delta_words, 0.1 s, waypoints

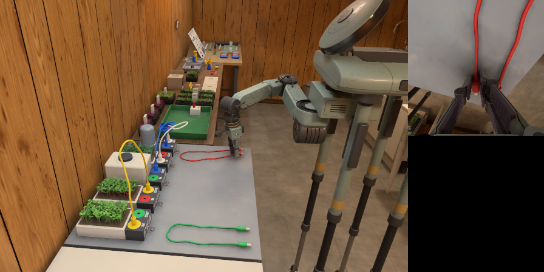R 164 729 1278, 16 98 5, -31 0 95, 15. Base. Camera 751, 1 45 89, 100 -2 0

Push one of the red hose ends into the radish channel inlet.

R up 10 tipaway 0 close 14 B500500500
